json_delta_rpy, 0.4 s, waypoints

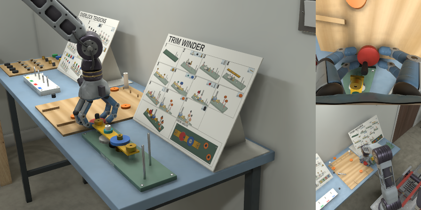R 128 -470 833, 0 0 -100, 17 -99 0, 46, tips 19 -32 133, 18 30 132, -18 30 132, -18 -30 132. Base. Camera -1006 -37 1335, 81 -47 -35, -51 -86 -4

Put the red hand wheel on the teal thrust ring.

{"arm": {"position": {"x": 0.0, "y": 0.0, "z": -6.6}, "rotation": {"roll": -0.1, "pitch": 0.0, "yaw": 0.0}, "grip": 0.36, "thumb": {"thumb_x": 0.0, "thumb_y": 2.3, "thumb_z": -1.6}, "index": {"index_x": 0.0, "index_y": -1.1, "index_z": -1.2}, "middle": {"middle_x": 0.0, "middle_y": -0.6, "middle_z": -1.0}, "ring": {"ring_x": 0.0, "ring_y": 0.4, "ring_z": -1.0}}, "base": {"forward": 0.0, "left": 0.1, "turn_left": 0.0}}
